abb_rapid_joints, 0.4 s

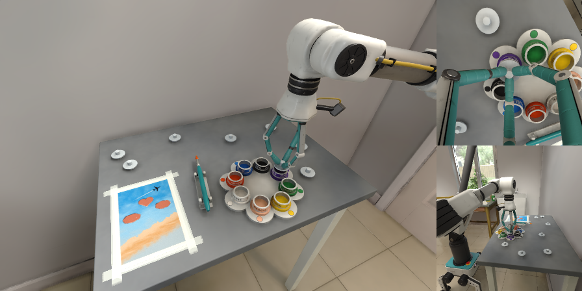R joints 141 48 -85 124 118 -100 -32, 560 -150 59, 0 0 -100, -35 94 0, 8, tips 0 -11 198, 9 6 198, -8 5 198. Torso joints 72. Base. Camera 244 174 441, 72 -31 -62, -39 -92 1
MoveAbsJ [141.4,48.5,-85.0,124.3,118.2,-100.1,-31.5], vmax, fine, tool0;
g_MoveTo 8.2;
Set_thumb [0.0,-10.8,197.8];
Set_index [9.4,5.6,198.1];
Set_middle [-8.4,5.0,198.4];
Set_torso [71.8];
Set_base [0.0,0.0,0.0];

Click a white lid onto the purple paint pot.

MoveAbsJ [140.6,48.6,-85.4,125.0,117.2,-99.5,-31.3], vmax, fine, tool0;
g_MoveTo 0.0;
Set_thumb [0.0,-0.6,193.8];
Set_index [-4.7,-3.1,191.9];
Set_middle [6.3,-2.4,192.3];
Set_base [0.1,0.2,0.0];
